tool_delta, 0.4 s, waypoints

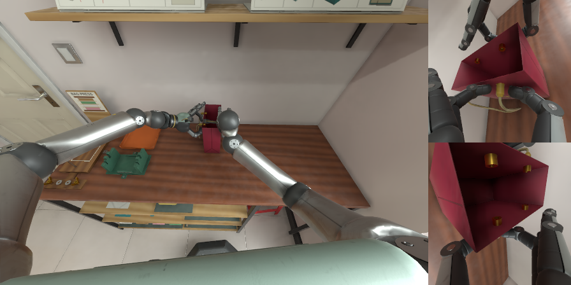R 49 494 543, 0 71 70, 3 -70 71, 5, tips 0 -14 128, 23 83 143, 0 8 131, -23 78 144. L -59 498 548, 79 48 39, -3 67 -75, 26, tips 0 23 129, 23 -103 129, 0 -21 131, -23 -103 129. Base. Camera 668, 0 76 65, 100 0 0

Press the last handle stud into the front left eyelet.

R496499500500500500495t500516490i500505496m500474480r500500500 L493500490500500500501t500501501i500500500m500499500r500500500 B500500500
